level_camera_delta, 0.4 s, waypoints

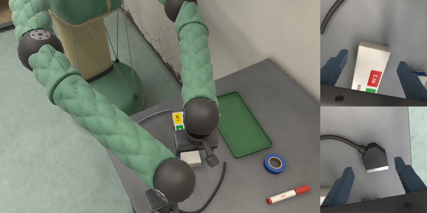R 9 762 273, -8 98 16, -90 0 -43, 66. L 91 756 407, -1 100 5, -99 0 -13, 80. Camera 827, -1 79 61, 100 1 0

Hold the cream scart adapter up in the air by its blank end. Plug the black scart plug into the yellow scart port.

R495537505 L499543501500500500500
